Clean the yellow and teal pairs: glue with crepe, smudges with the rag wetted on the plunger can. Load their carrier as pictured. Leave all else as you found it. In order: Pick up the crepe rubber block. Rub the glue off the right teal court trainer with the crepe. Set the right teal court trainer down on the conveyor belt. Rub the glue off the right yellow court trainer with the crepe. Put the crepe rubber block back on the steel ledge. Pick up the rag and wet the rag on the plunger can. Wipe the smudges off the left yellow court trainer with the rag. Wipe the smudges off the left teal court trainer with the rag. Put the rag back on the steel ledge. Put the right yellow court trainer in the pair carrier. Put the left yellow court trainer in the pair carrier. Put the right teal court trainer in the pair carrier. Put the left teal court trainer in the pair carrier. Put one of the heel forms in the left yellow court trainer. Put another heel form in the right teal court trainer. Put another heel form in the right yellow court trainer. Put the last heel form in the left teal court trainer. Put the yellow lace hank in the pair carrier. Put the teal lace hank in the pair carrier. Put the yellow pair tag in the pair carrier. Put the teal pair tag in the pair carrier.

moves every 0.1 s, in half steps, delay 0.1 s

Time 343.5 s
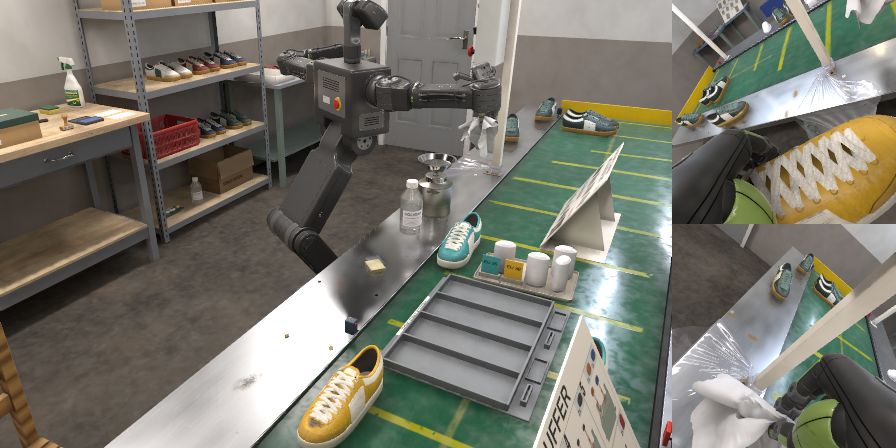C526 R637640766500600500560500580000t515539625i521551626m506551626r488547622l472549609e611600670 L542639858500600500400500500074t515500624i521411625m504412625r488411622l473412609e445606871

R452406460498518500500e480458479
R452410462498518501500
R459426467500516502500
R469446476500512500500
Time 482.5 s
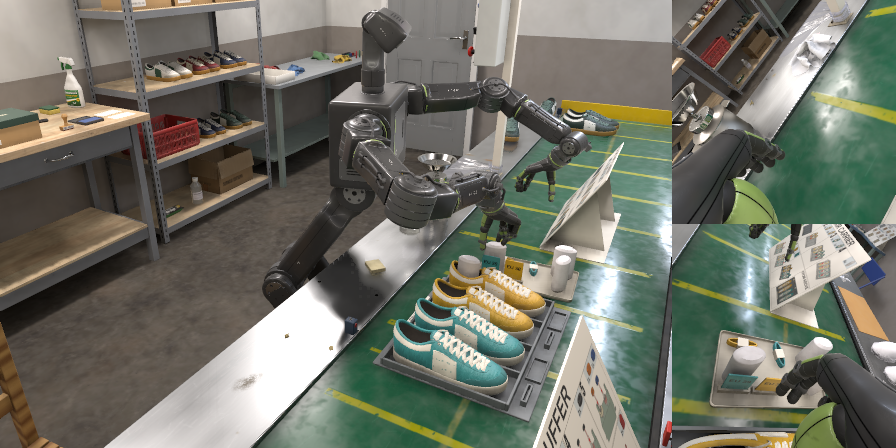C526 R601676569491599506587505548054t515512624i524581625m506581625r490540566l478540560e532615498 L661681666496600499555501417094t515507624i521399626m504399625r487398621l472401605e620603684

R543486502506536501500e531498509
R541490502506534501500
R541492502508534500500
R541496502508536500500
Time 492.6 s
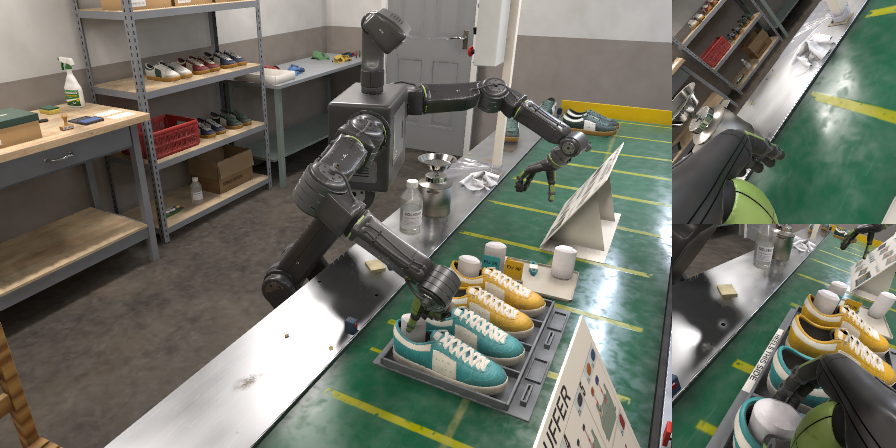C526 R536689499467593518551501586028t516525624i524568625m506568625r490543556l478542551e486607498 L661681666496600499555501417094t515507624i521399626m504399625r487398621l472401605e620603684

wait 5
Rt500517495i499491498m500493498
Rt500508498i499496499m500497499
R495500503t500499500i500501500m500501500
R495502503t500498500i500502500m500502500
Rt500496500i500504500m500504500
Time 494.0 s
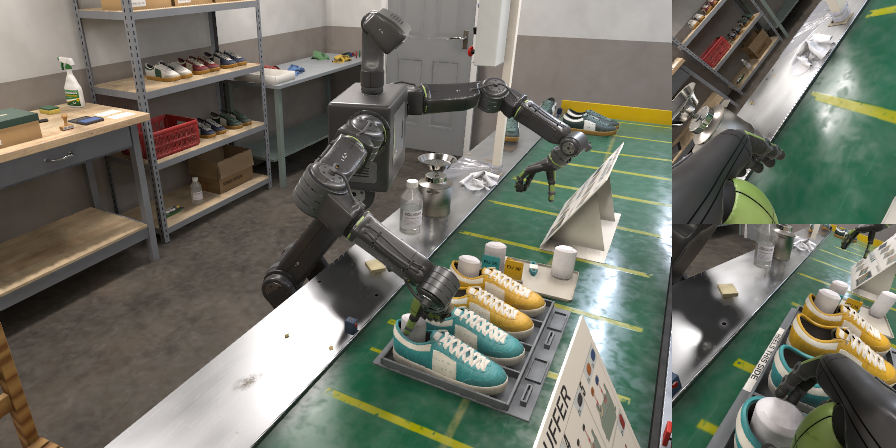C526 R536690500467593518551501586052t516513624i524580625m506580625r490542559l478541553e486607498 L661681666496600499555501416094t515507624i521399626m504399625r487398621l472401605e620603684

Rr500500504l500500503
Rt499500500r500500504l500500502
Rr500500502l500500502
Rr500500502
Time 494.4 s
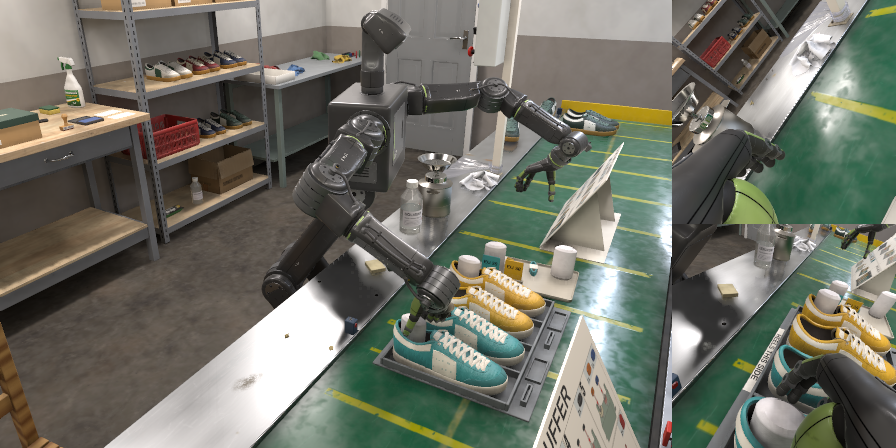C526 R536690500467593518551501586054t515512624i524581625m506582625r490540564l478540558e486607498 L661681666496600499555501417094t515507624i521399626m504399625r487398621l472401605e620603684

R498496501r500500502
R497494503
R499478504
R501452504
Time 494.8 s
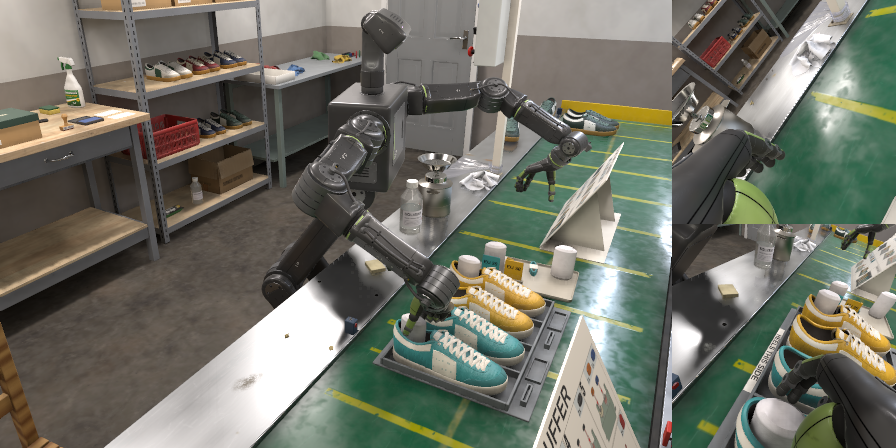C526 R536688500467593518551501586054t515512624i524581625m506582625r490540566l478540559e485607498 L661681666496600499555501417094t515507624i521399626m504399625r487398621l472401605e620603684

R519440517498500500500
R546444538499498498500
R571464556497498495500
R583486565498500493500
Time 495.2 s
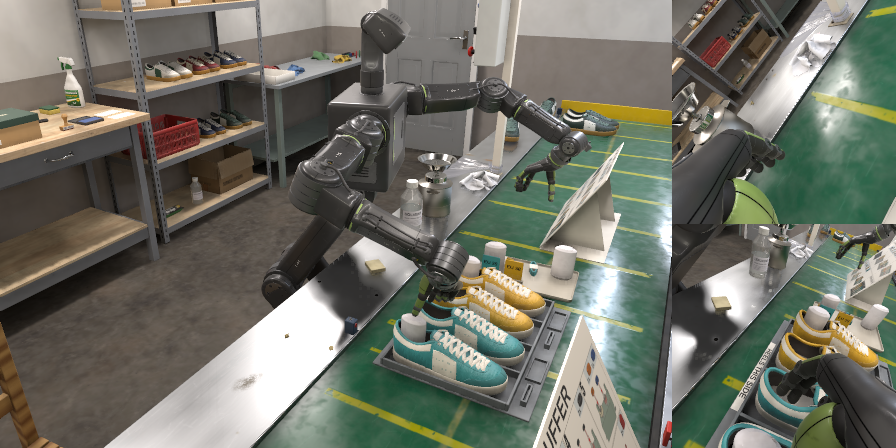C526 R545678506469594516550502587054t515512624i524581625m506582625r490540566l478540559e485606498 L661681666496600499555501417094t515507624i521399626m504399625r487398621l472401605e620603684

R586498568498500493500
R586502568496500493500
R588502571496500491500
R588500571496500491500
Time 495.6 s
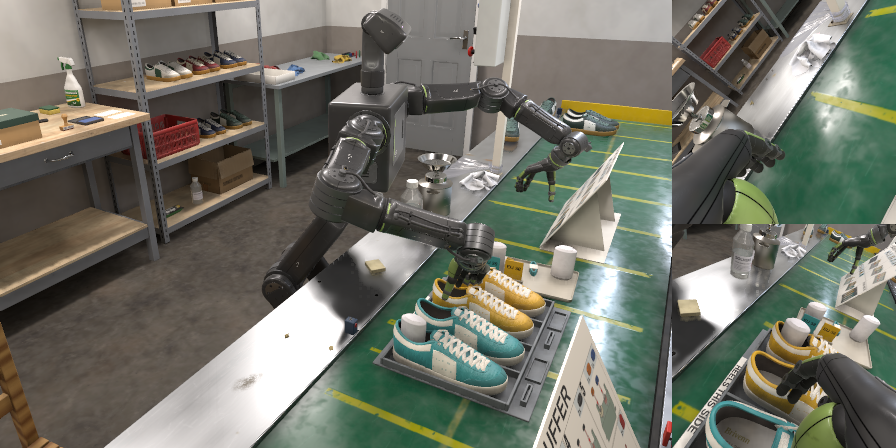C526 R565678521474596513550502587054t515512624i524581625m506582625r490540566l478540559e497610496 L661681666496600499555501416094t515507624i521399626m504399625r487398621l472401605e620603684

R586502570496500491500
R586502568496500491500e579516496
R586502568498500493500
R586500568498500493500
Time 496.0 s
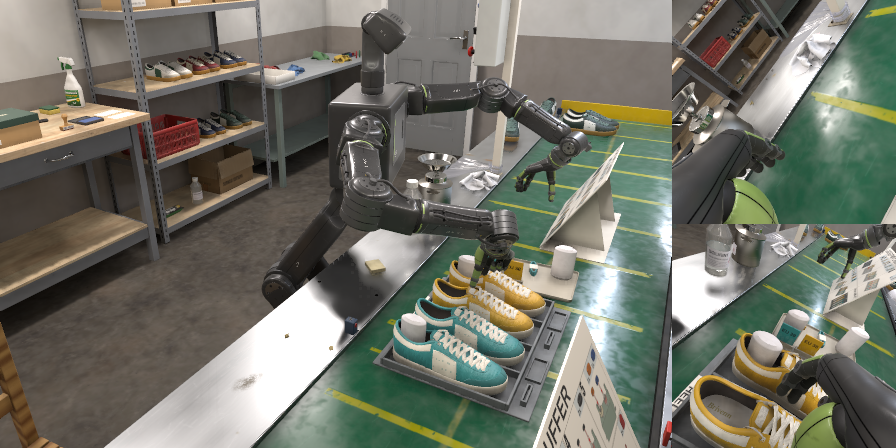C526 R584679535479597510550501587054t515512624i524581625m506582625r490540566l478540559e513614495 L661681666496600499555501417094t515507624i521399626m504399625r487398621l472401605e620603684

R586502568496498491500
R586502568496498491500
R586502568496500491500
R586502568496500491500
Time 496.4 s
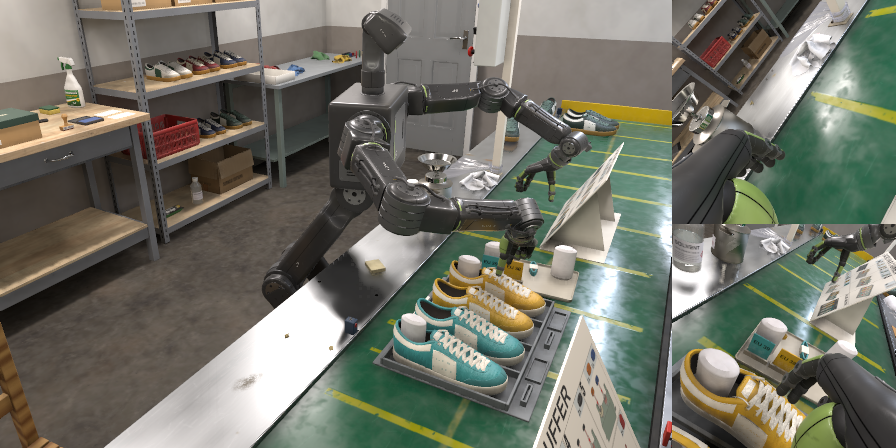C526 R603681549484598508549501587054t515512624i524581625m506582625r490540566l478540559e532619499 L661681666496600499555501417094t515507624i521399626m504399625r487398621l472401605e620603684

R586500568496500491500e592508537
R588500569496500491500e591504542
R586502568496500491500e591508551
R586504568496500491500e585506556
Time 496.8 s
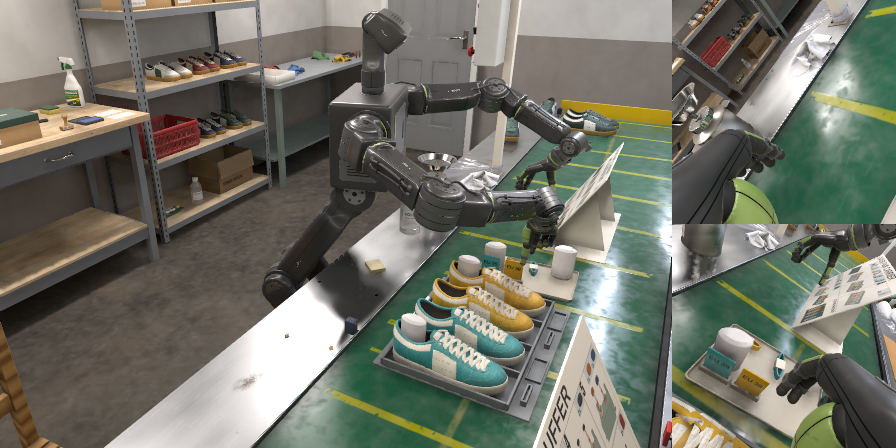C526 R623682564490599505549501587054t515512624i524581625m506582625r490540566l478540559e551620508 L661681666496600499555501417094t515507624i521399626m504399625r487398621l472401605e620603684

R587502566496498491500
R585502566496498493500
R585502566496500491500
R583504565496500491500
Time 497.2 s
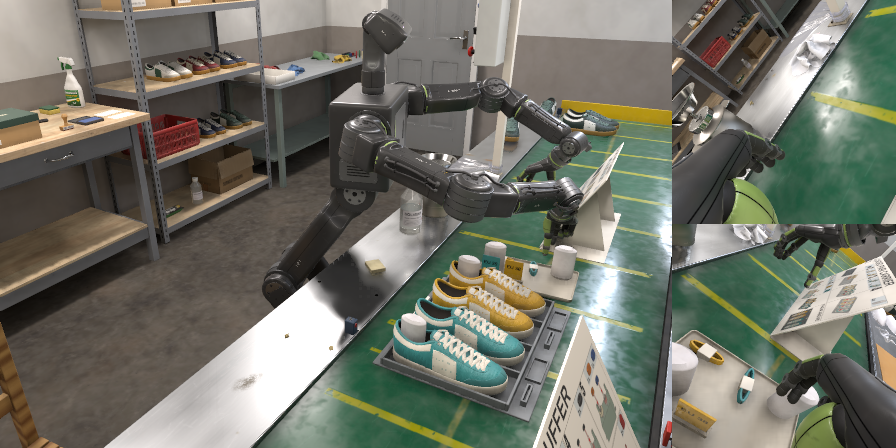C526 R642683578495600502548501588054t515512624i524581625m506582625r490540566l478540559e568622523 L661681666496600499555501417094t515507624i521399626m504399625r487398621l472401605e620603685

R573502557496500493500
R557502545498500493500
R535500525
R510500509
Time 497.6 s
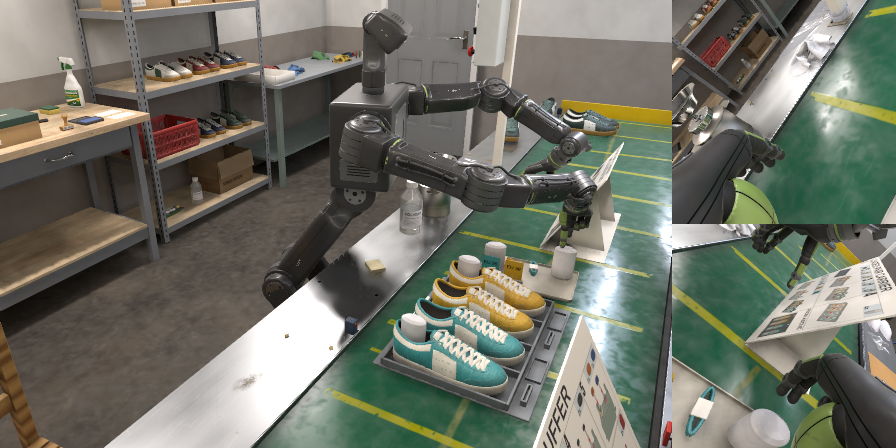C526 R655684588499600500547501588054t515512624i524581625m506582625r490540566l478540559e578623537 L661682666496600499555501416094t515507624i521399626m504399625r487398621l472401605e620603685

hold
hold
hold
hold
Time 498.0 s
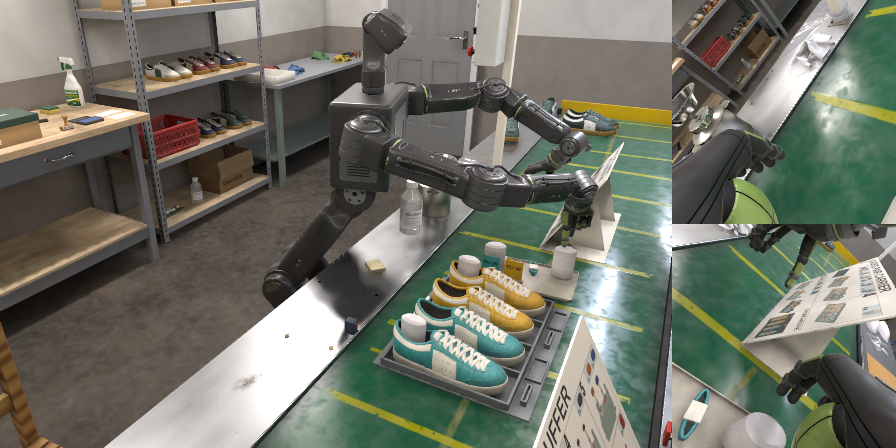C526 R656684588499600500548500588054t515512624i524581625m506582625r490540566l478540559e578623537 L661681666496600499555501417094t515507624i521399626m504399625r487398621l472401605e620603685

hold
R497498497
hold
hold
R496500499
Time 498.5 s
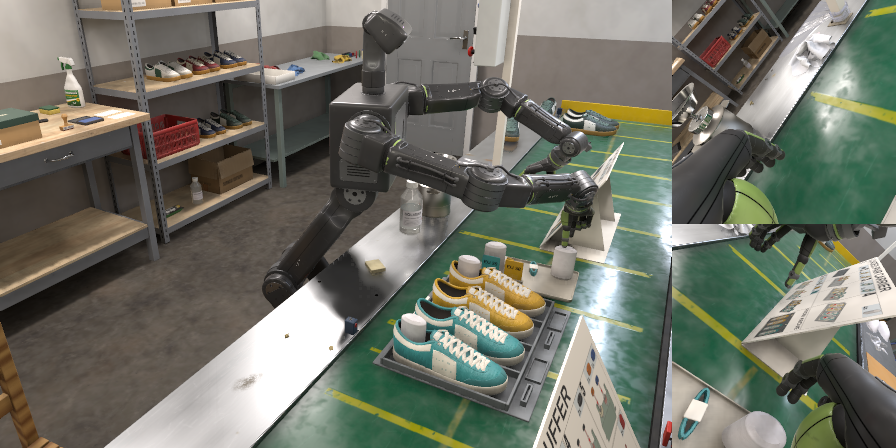C526 R655684588499600500548500588054t515512624i524581625m506582625r490540566l478540559e578624537 L661681666496600499555501417094t515507624i521399626m504399625r487398621l472401605e620603685

R493514494499500498500
R490530489e498514500
R492536490e501518506
R497534495e503518513
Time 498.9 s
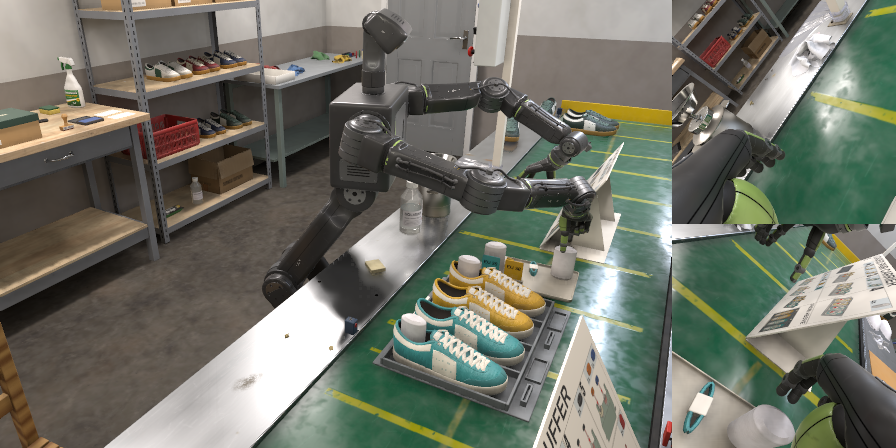C526 R655689586500600499548500588054t515512624i524581625m506582625r490540566l478540559e577626537 L661681666496600499555501417094t515507624i521399626m504399625r487398621l472401605e620603685

R496520501
hold
R498496500
hold
hold
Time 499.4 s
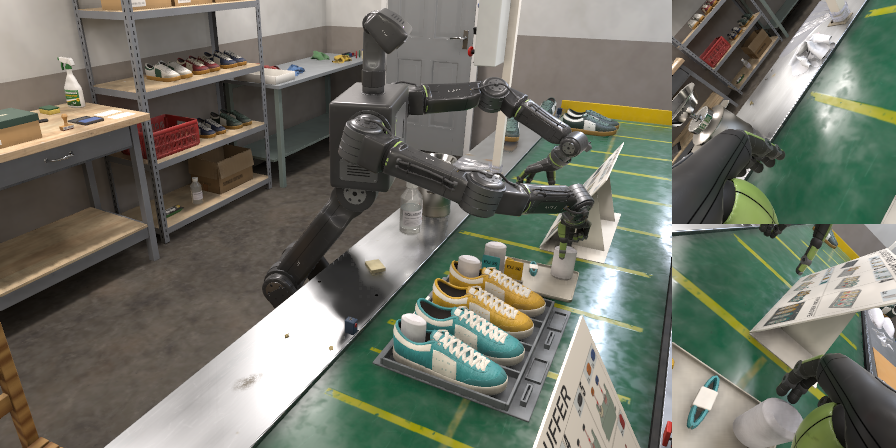C526 R655692587500600499547500588054t515512624i524581625m506582625r490540566l478540559e577627538 L661681666496600499555501416094t515507624i521399626m504399625r487398621l472401605e620603685

Rt500506500i500494500m500495500
Rt500512500i500488500m500489500
Rt500512500i500488500m500488500
Rt501500500i500500501m500499500
Rt501510498i500497499m500496499r500500499
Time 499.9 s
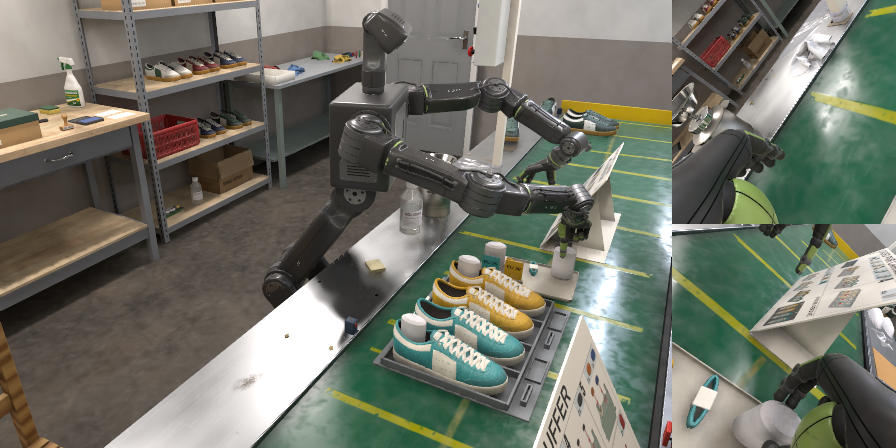C526 R655692587500600499547500588033t515523624i524570625m506571625r490540566l478540559e577627538 L661681666496600499555501417094t515507624i521399626m504399625r487398621l472401605e620603685

Rt502526492i499488497m500488496r500500497l501500498
Rt504540484i498479494m499480493
Rt504537484i497480494m499480492r500500497l501500497
Rt504537484i497479494m499479492r500500497
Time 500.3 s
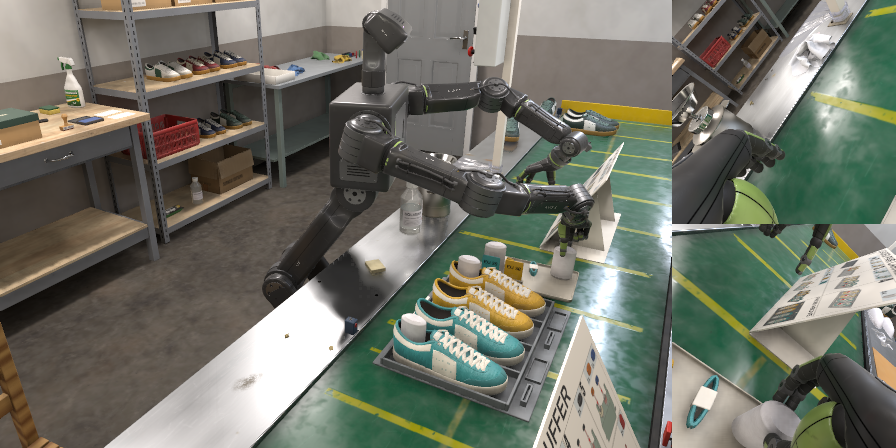C526 R655692587500600499547500588027t515527623i524569625m506570625r490540564l479540557e577627538 L661681666496600499555501417094t515507624i521399626m504399625r487398621l472401605e620603685

Rt504535485i498481494m500481493l500500498
Rt503532487i499482495m500483494r500500497l500500498
Rt503528490i499486496m500486495l500500498
Rt502523493i498488497m500488496r500500497l500501498
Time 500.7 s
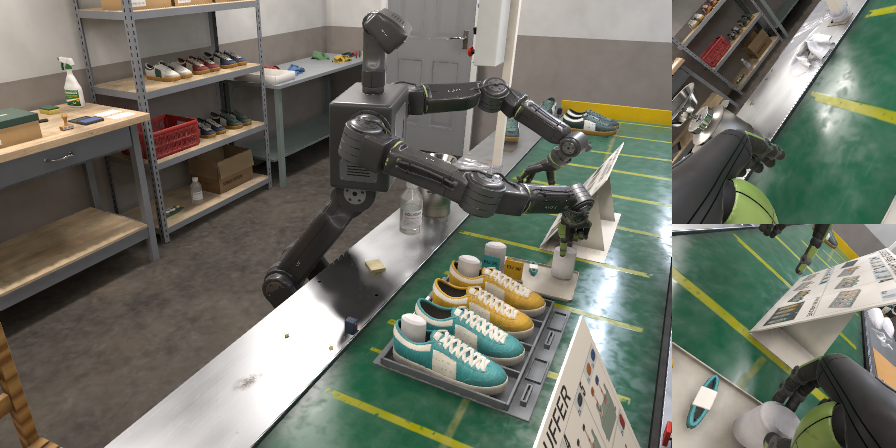C526 R655692587500600499547500588027t515527623i524568625m506570625r491540560l479540554e577627538 L661681666496600499555501417094t515507624i521399626m504399625r487398621l472401605e620603685

R496494499t501517495i498491498m500491497r500501497l500501498
R496470499t501514496i499493498m500492497l500501498
R492442498t501513497m500493498
R472426487t501515496r499501499l500501499
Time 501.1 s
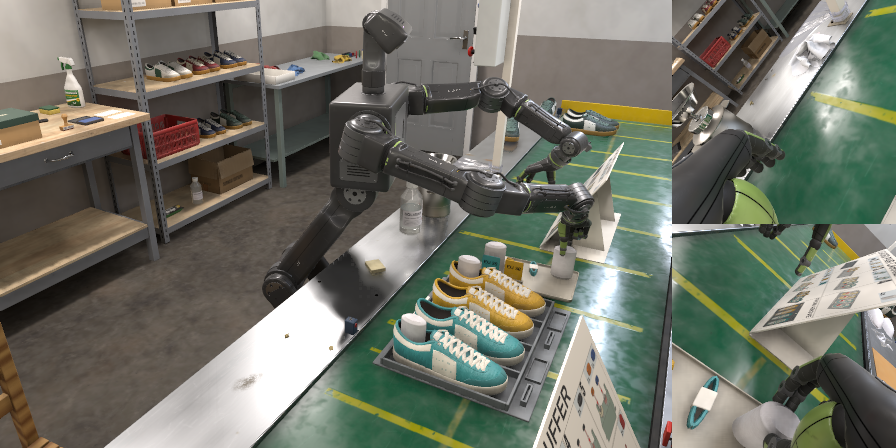C526 R655688587500600499548500588028t515526624i524569625m506570625r491541557l479541552e576624535 L661681666496600499555501417094t515507624i521399626m504399625r487398621l472401605e620603685

R444424474t501519495i499491498m500491497
R423434461t502522493i499490497m500489496r499501499e447456419
R412446456t502524492i498489497m500488496r500502499
R408454455t502525492i498488497m500487496
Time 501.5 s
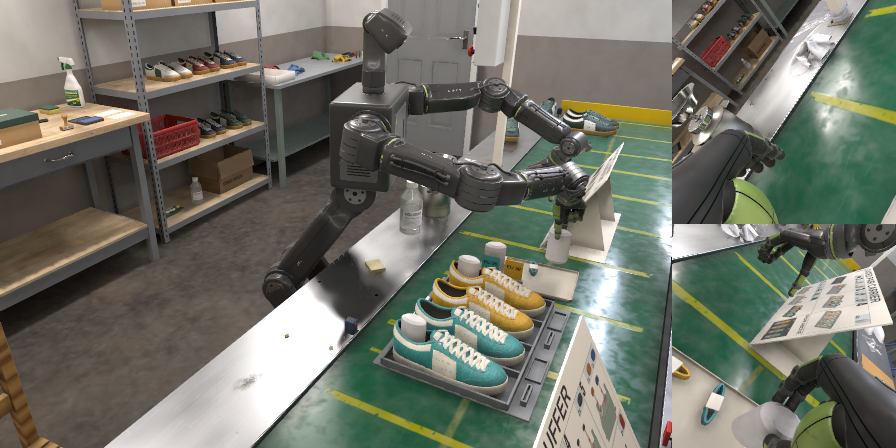C526 R643674580501600499548500588028t515526624i524568625m506570625r490542556l478542551e566615519 L661681666496600499555501417094t515507624i521399626m504399625r487398621l472401605e620603685

R406456455501502502500
R406460455
R404466454t502523493
R402470456
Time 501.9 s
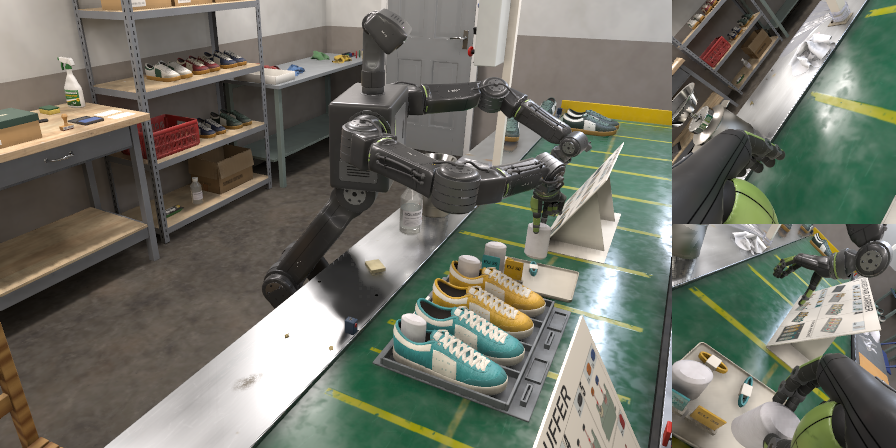C526 R623665570501600500549500587028t515526624i523568625m506569625r490543556l478542551e548611505 L661681666496600499555501417094t515507624i521399626m504399625r487398621l472401605e620603685

R400474455500502502500t502521494i499490498m500489496e406484457
R400482455t501520494e402486464
R399488457m500490497e398494471
R399496457t501518495i499491498e391494476
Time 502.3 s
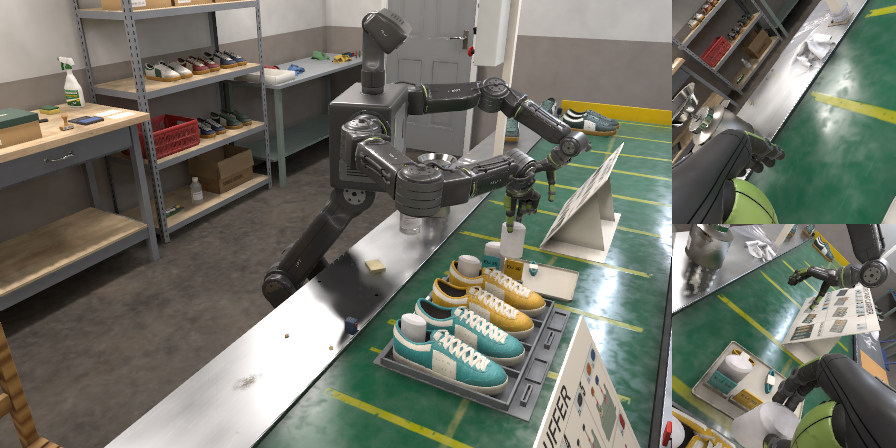C526 R602660560501600499550500587028t515526624i524568625m506569625r490543556l478542551e526609496 L661681666496600499555501417094t515507624i521399626m504399625r487398621l472401605e620603684

R397502457500502500500m499491497
R397504459t501517496i499492498
R398506461t501516496
R401510460
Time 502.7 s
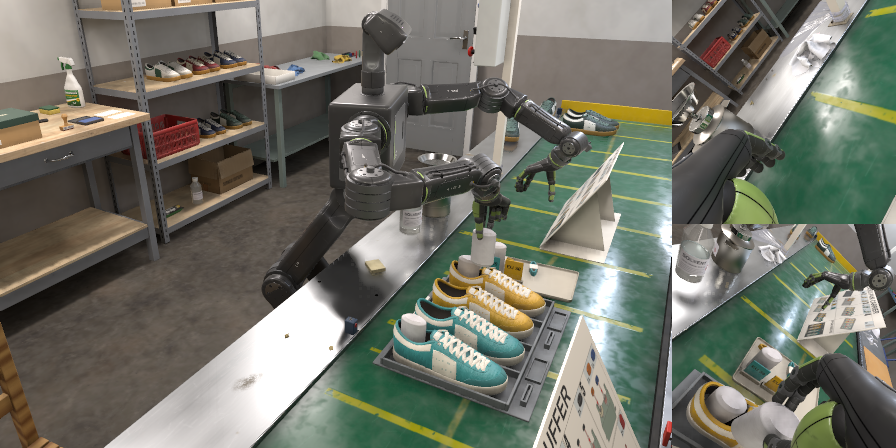C526 R580661551502600500551500586028t515526624i524568625m506569625r490543556l478542551e500608495 L661681666496600499555501417094t515507624i521399626m504399625r487398621l472401605e620603684

R410516464500502502500t501516496i499493498m500492497
R440530477
R472540489
R493528496
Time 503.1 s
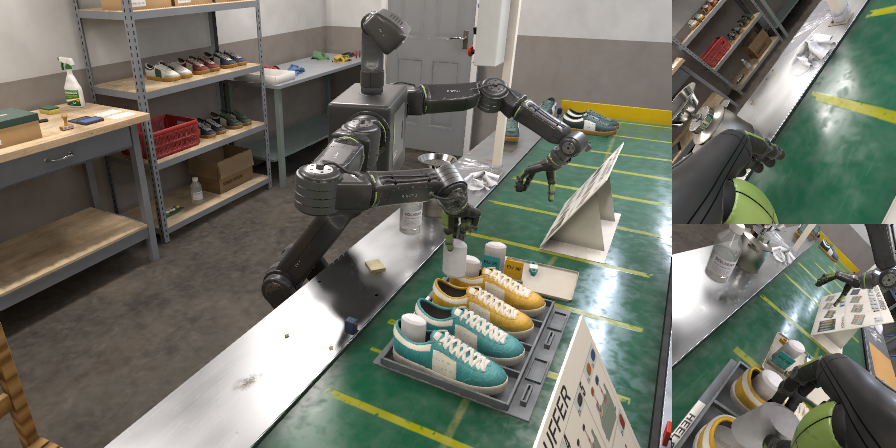C526 R564666545501600500552500586028t515525624i524568625m506569625r490543556l478542551e484607499 L660681666496600499555501417094t515507624i521399626m504399625r487398621l472401605e620603684

Rt502517495i499492498m500491497
R500498502
hold
Rt501519495i499491498
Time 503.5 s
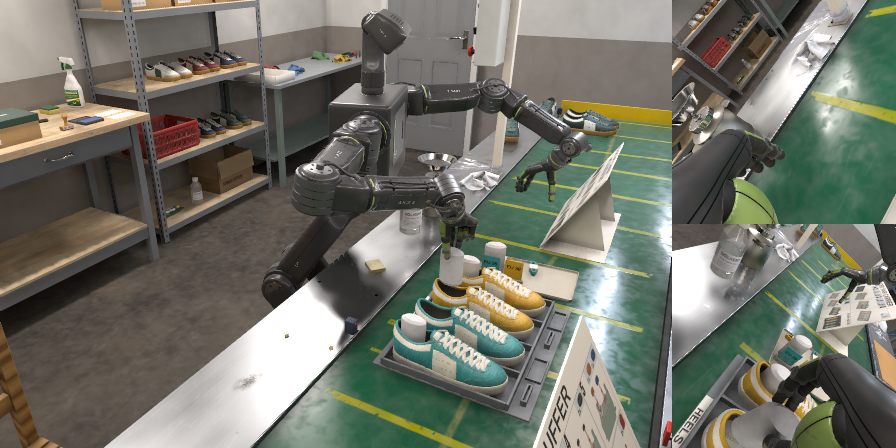C526 R564668544500600500551500586028t516526624i524568625m506569625r490543556l478542551e484607499 L661681666496600499555501416094t515507624i521399626m504399625r487398621l472401605e620603684

Rt501520495m500490497
R499498504m500490496
R501498504
Rt501518495
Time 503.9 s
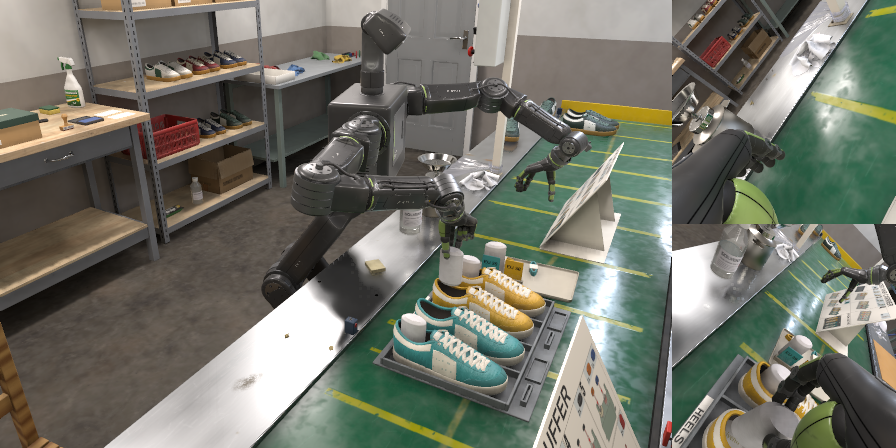C526 R564668544501600500551500586028t516526624i524568625m506569625r490543556l478542551e484607499 L661681666496600499555501417094t515507624i521399626m504399625r487398621l472401605e620603684

hold
Rt501516495i499492498m500491497
hold
R501508504498500501500t501516496m500492497
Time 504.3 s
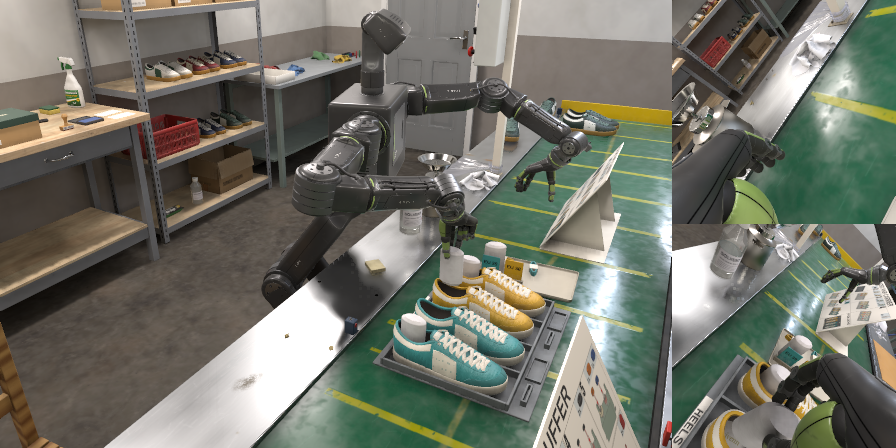C526 R564668544501600500551500586028t516525624i524568625m506569625r490543556l478542551e484607499 L661681666496600499555501416094t515507624i521399626m504399625r487398621l472401605e620603684

R504530509495500505500t501518495m500491497
R504550509495500505500t501520495i498491498m500490497
R501564504
R500564502
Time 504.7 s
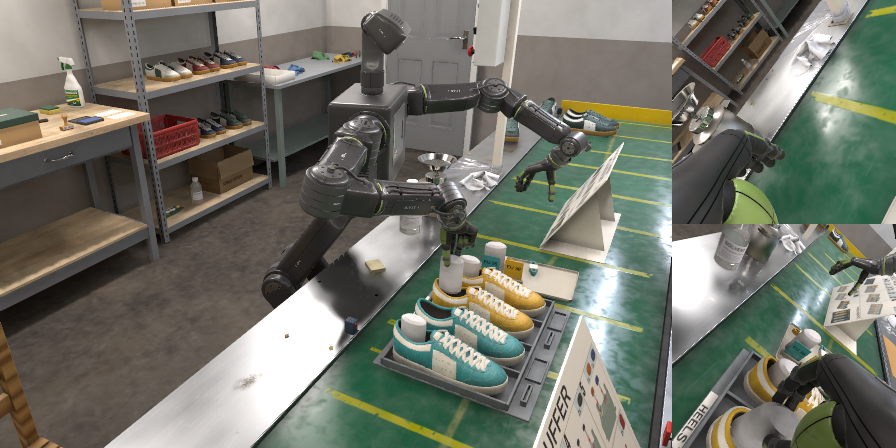C526 R565678545498600497551504586028t516526624i524568625m507570625r490543556l478542551e489609497 L661681666496600499555501417094t515507624i521399626m504399625r487398621l472401605e620603684

R498554501t501519495
R498540501t501517495i499491498m499490497
R500528502t501516496i499492498m499491497
R500516502
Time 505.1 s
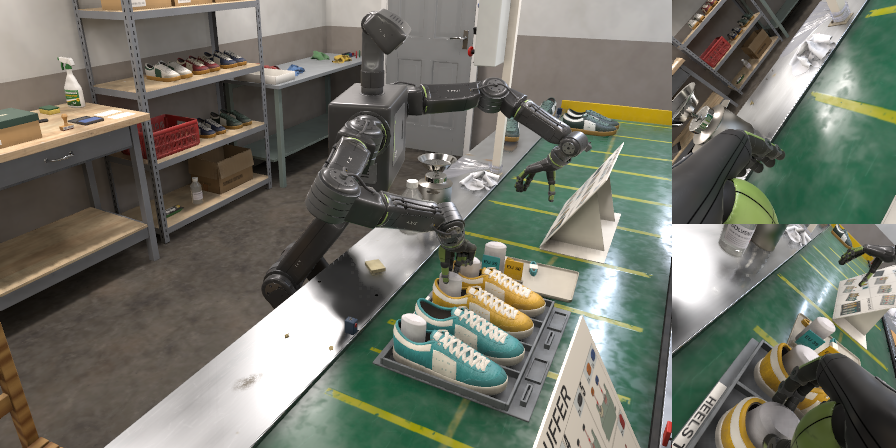C526 R565688545498600497551503586028t516526624i524568625m506569625r490543556l478542551e493610496 L661681666496600499555501416094t515507624i521399626m504399625r487398621l472401605e620603684

Rt501515496i499493498
Rt501517495
hold
Rt501519494i499492498m500491497
R500498502500500500500t501520494m500490497
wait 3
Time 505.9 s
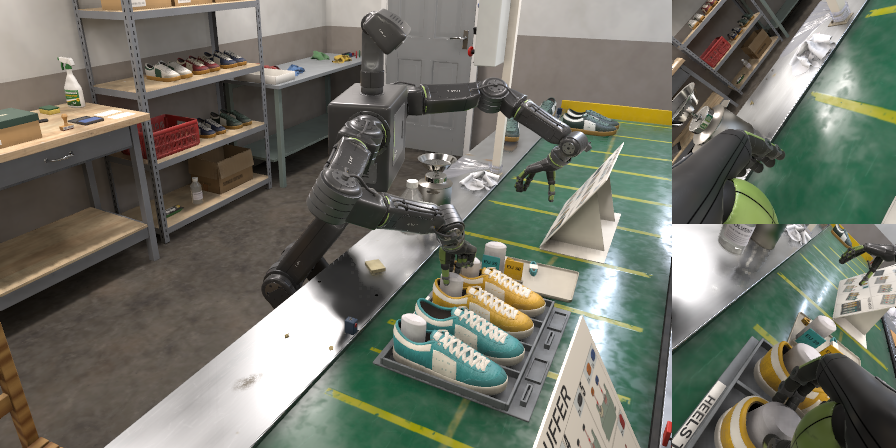C526 R566688546498600497551503586028t516526624i524568625m506569625r490543556l478542551e493610496 L661681666496600499555501416094t515507624i521399626m504399625r487398621l472401605e620603684

R500498502
hold
hold
R498498501
hold
R500498502
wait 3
R498500501t500512497i499495499m500494498
R496502501t500502500i500499500m500499500
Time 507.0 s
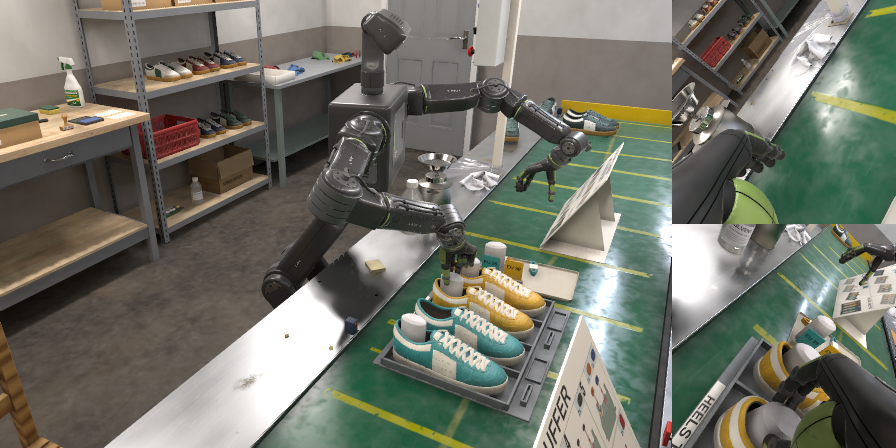C526 R566688545498600497551503586028t516526624i524568625m506569625r490543556l478542551e493610496 L661681666496600499555501417094t515507624i521399626m504399625r487398621l472401605e620603684

R494504501t500498500i500502500m500502500
Rt500497500i500504500m500504500
Rt500493500i500508500m500508500r500499501l500499501
Rt500488500i500511500m500511500r500499502l500500503
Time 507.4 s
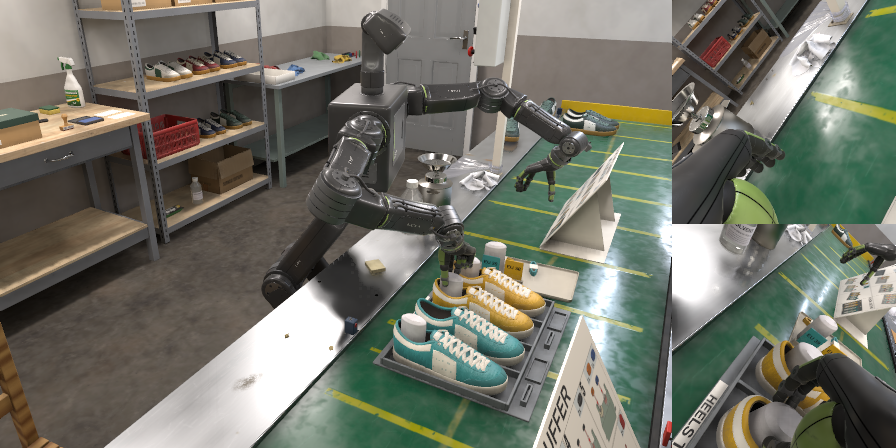C526 R565689545498600497551503586034t516523624i524571625m506573625r490543556l478542551e493610496 L661681666496600499555501417094t515507624i521399626m504399625r487398621l472401605e620603684

Rt500491500m500507500r500498506l501498505
Rr500499504l500499503
Rr500499506l501498504
Rr500499505
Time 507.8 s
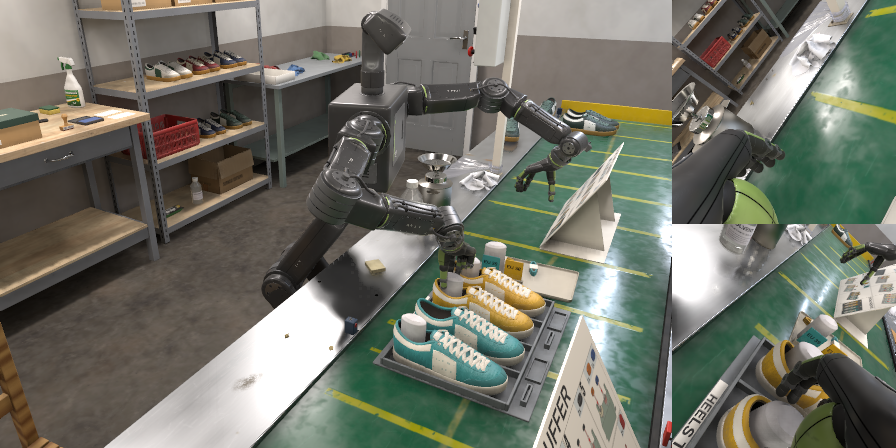C526 R565689545498600497551503586053t515513624i524581625m506581625r490541561l478540556e493610496 L661681666496600499555501416094t515507624i521399626m504399625r487398621l472401605e620603684

Rr500499503l501499503
Rr500500502
R500496502
Rl500500501
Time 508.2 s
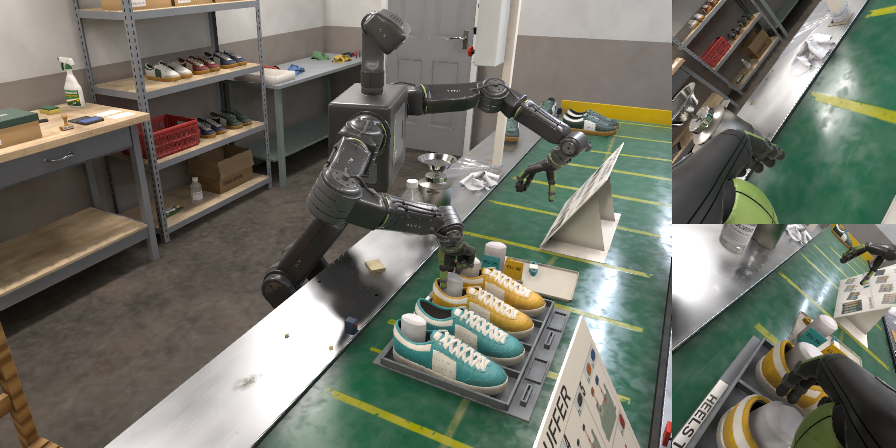C526 R565689545498600497551503586054t515512624i524581625m506581625r490540566l479539559e493610496 L661681666496600499555501417094t515507624i521399626m504399625r487398621l472401605e620603684

R501486504
R504464507500498502500
R518448521500496502500
R545448542500492500500
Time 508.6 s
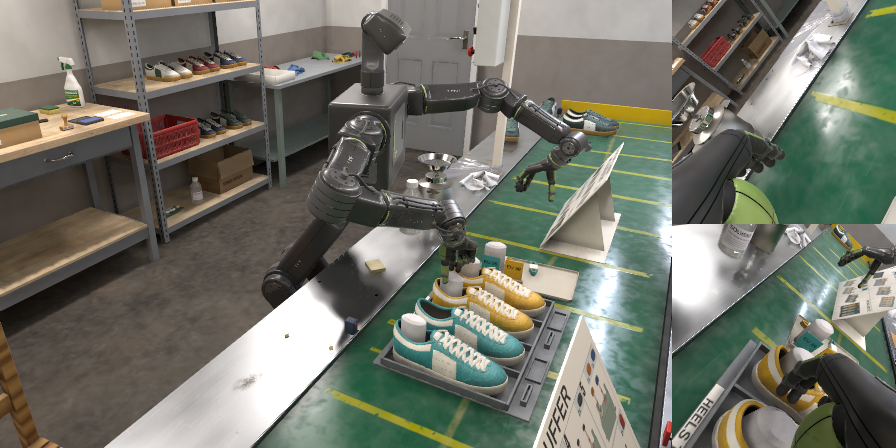C526 R567683547498600497550504586054t515512624i524581625m506581625r490541566l479539560e494610496 L661681666496600499555501417094t515507624i521399626m504399625r487398621l472401605e620603684

R567454562500486498500
R576460568500484498500
R575468572502484500500
R572478577502484500500e621508511
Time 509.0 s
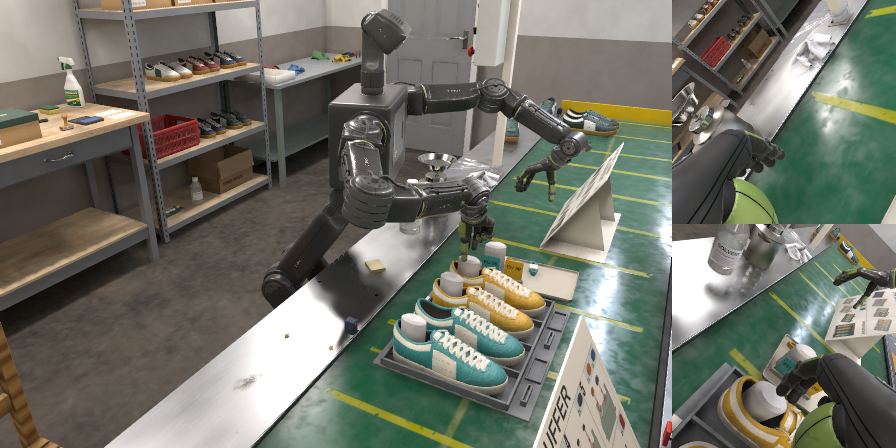C526 R583674561498600497541503591054t515512624i524581625m506581625r490541566l479539560e516613495 L661681666496600499555501416094t515507624i521399626m504399625r487398621l472401605e620603684

R569492582502486499500e622508523
R563508587502486499500e618512533
R557520588502484499500e609520541
R553528587502486499500
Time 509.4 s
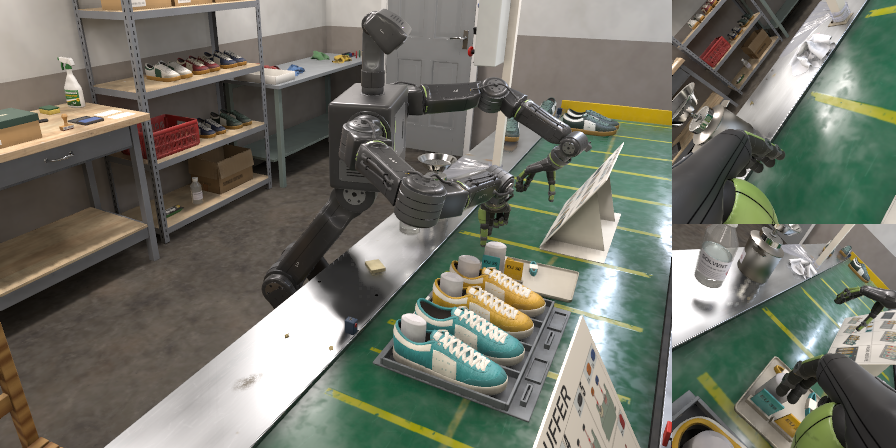C526 R597676579499600499530502595054t515512624i524581625m506581625r490541566l479539560e541616502 L661681666496600499555501417094t515507624i521399626m504399625r487398621l472401605e620603684

R547532579500488498500
R536528564500490498500
R523518543502492499500
R510506519
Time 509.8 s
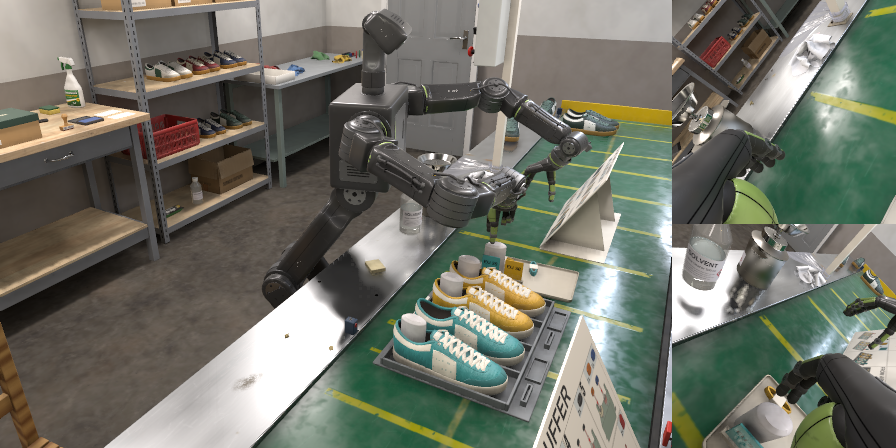C526 R606682593499600499522501598054t515512624i524581625m506581625r490541566l479539560e556621511 L661681666496600499555501417094t515507624i521399626m504399625r487398621l472401605e620603685

R501500504500500498500
hold
hold
hold
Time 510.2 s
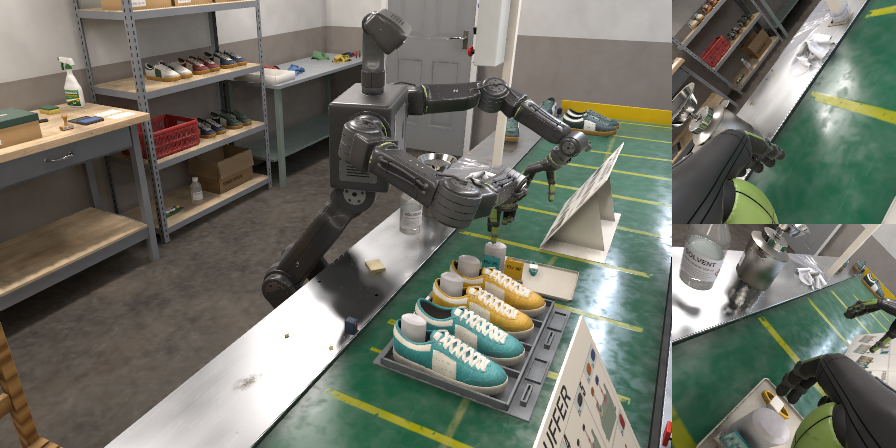C526 R606682593499600500522501598054t515512624i524581625m506581625r490541566l479539560e557621512 L661681666496600499555501417094t515507624i521399626m504399625r487398621l472401605e620603685

hold
R496498499
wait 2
R498500500
hold
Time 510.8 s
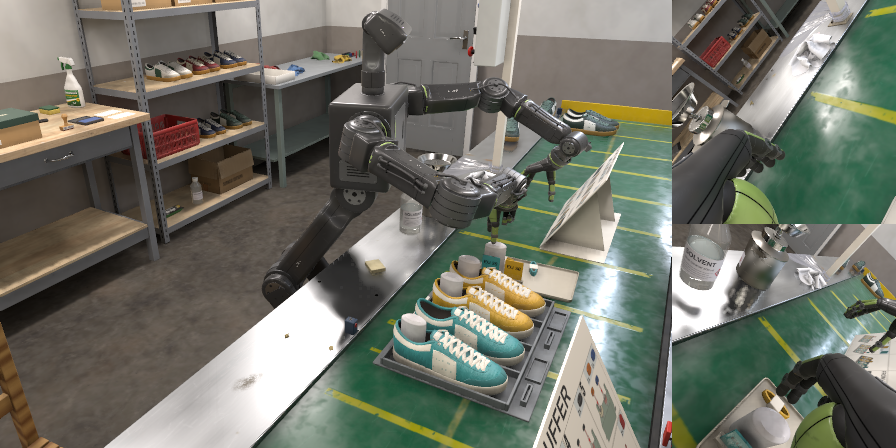C526 R606682593499600500522501598054t515512624i524581625m506581625r490541566l479539560e556621512 L661681666496600499555501417094t515507624i521399626m504399625r487398621l472401605e620603684

hold
R507514506
R516536510500502498500
R514550510
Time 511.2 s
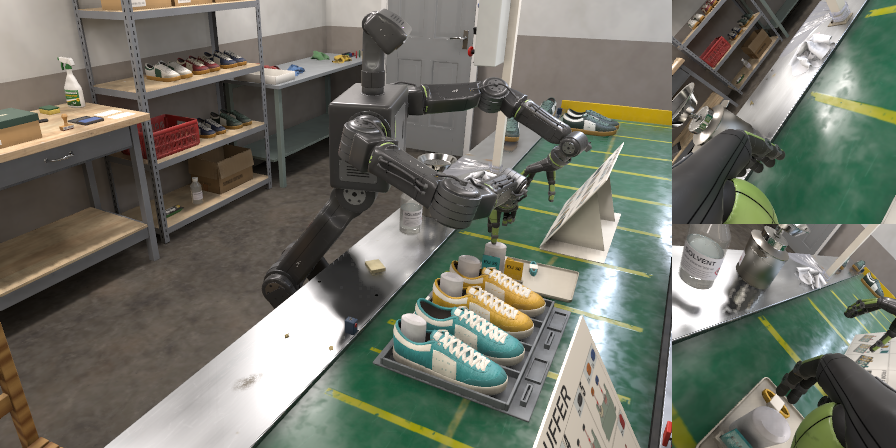C526 R607685594499600500522500598054t515512624i524581625m506581625r490541566l479539560e558624513 L661681666496600499555501417094t515507624i521399626m504399625r487398621l472401605e620603684

R505550505
R500534500
hold
hold
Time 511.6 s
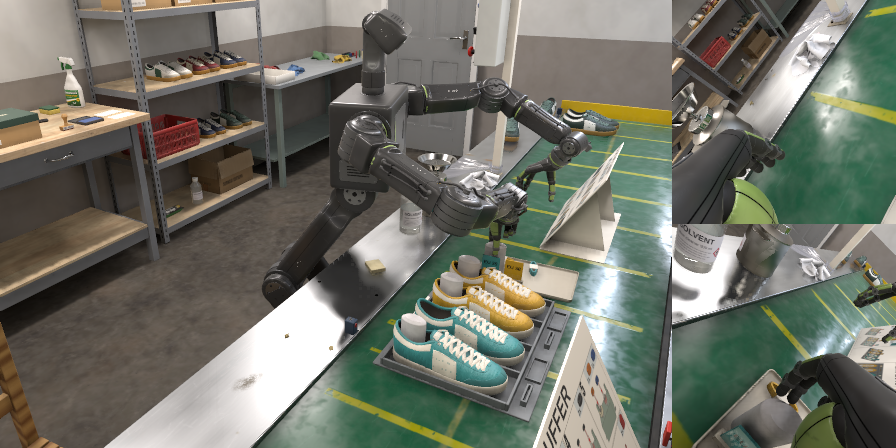C526 R609694595500600500523500597054t515512624i524581625m506581625r490541566l479539560e558628515 L661681666496600499555501416094t515507624i521399626m504399625r487398621l472401605e620603685

hold
R498498501t500504500i500496500m500497500
Rt500512500i500488500m500488500
Rt499512500i500488500m500488500
